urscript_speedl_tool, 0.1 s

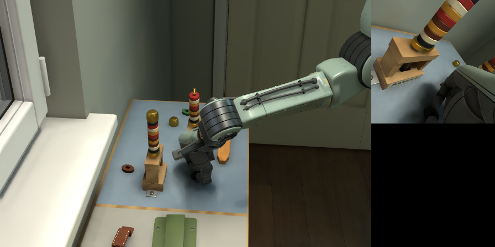R 28 810 1029, 11 99 5, -38 0 92, 8, tips 22 36 129, 24 73 131, 8 52 88, -13 48 79. Camera 813, 0 54 84, 100 0 0

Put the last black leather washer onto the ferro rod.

speedl(in_tool([-0.001, 0.000, -0.007, 0.02, -0.04, -0.05]), a=5)
rq_move(255)
set_thumb([0.004, 0.013, -0.007])
set_index([0.010, -0.021, -0.008])
set_middle([-0.004, 0.000, -0.014])
set_ring([0.000, 0.000, -0.014])
